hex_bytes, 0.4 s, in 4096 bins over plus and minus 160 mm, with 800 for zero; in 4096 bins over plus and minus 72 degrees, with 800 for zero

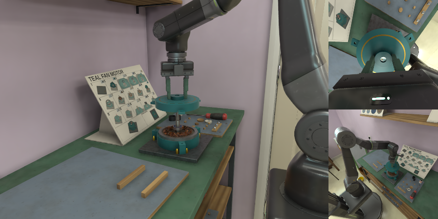R 41 205 876, 0 100 0, 100 0 10, 49. Base. Camera 403, -1 28 96, 100 3 0

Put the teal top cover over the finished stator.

8038118D0800800800A5D800800800
